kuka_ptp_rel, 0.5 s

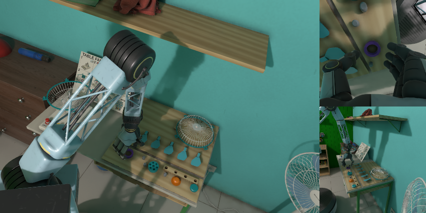R joints 62 41 18 129 -42 17 -130, 392 -349 68, -1 1 -100, -55 83 2, 74, tips 0 -49 176, 30 48 178, 0 48 178, -30 47 178. Torso joints 567. Camera -314 -244 1151, 67 -22 -71, -18 -97 14

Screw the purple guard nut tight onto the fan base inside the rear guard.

PTP_REL {A1 -1.93, A2 2.86, A3 -2.64, A4 -0.69, A5 -1.89, A6 -2.97, A7 1.07}
GRIP(74.4)
